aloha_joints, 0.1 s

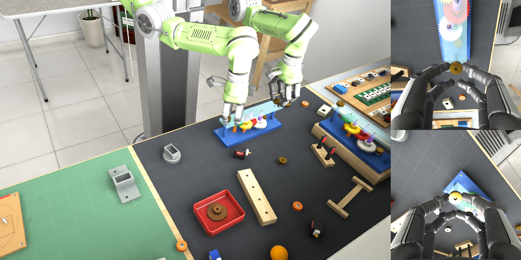R joints -23 -28 74 55 43 -122 -69, 435 -41 98, 4 4 -100, -70 72 0, 18, tips 18 -17 146, 18 17 145, -18 5 142, -18 -6 141. L joints -6 -33 69 68 45 -132 49, 423 173 99, 0 5 -100, -100 8 0, 20, tips 19 18 147, 18 -18 147, -18 -10 144, -18 11 144. Torso joints 729. Base. Camera 953 -506 688, -61 39 -69, 49 87 6
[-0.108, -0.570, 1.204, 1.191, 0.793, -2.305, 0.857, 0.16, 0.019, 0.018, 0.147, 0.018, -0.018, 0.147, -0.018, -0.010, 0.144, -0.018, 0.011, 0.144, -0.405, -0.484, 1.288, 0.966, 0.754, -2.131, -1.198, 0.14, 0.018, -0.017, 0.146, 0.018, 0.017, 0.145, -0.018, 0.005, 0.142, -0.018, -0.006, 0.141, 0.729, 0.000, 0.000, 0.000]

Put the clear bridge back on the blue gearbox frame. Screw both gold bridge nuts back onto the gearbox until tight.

[-0.112, -0.522, 1.119, 1.256, 0.795, -2.306, 0.357, 0.03, 0.019, 0.008, 0.143, 0.018, -0.005, 0.142, -0.018, -0.006, 0.142, -0.018, 0.007, 0.142, -0.397, -0.513, 1.356, 0.901, 0.705, -2.089, -0.723, 0.03, 0.018, 0.002, 0.137, 0.018, -0.008, 0.134, -0.018, -0.008, 0.135, -0.018, 0.008, 0.134, 0.729, 0.000, 0.000, 0.000]
